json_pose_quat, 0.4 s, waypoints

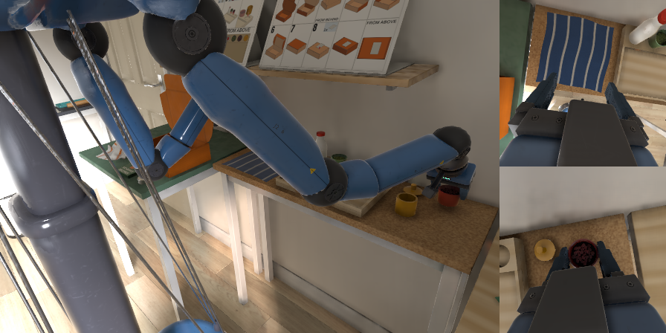R 690 -454 57, 57 1 -82, 1 -100 0, 54. L 516 145 170, 50 1 -86, 0 -100 -1, 94. Base. Camera -181 -608 526, 61 66 -44, 71 -70 -8
{"right": {"position": [0.690, -0.454, 0.057], "rotation": [0.003, -0.954, -0.007, -0.301], "gripper": 0.054}, "left": {"position": [0.516, 0.145, 0.170], "rotation": [0.003, -0.965, 0.000, -0.261], "gripper": 0.094}, "base": [0.000, 0.000, 0.000]}

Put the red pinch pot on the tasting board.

{"right": {"position": [0.690, -0.453, 0.079], "rotation": [0.003, -0.953, -0.006, -0.302], "gripper": 0.044}}
